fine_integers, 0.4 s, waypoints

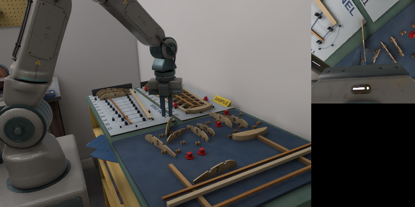R 484 56 70, 0 1 -100, 83 -56 0, 13. Base. Camera 161 -662 387, 34 88 -34, 92 -39 -7
48403,5593,6962,-27719,-14641,-53,1274,0,0,0

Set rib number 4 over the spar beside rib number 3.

48541,5242,3252,-27688,-14828,50,1274,0,0,1
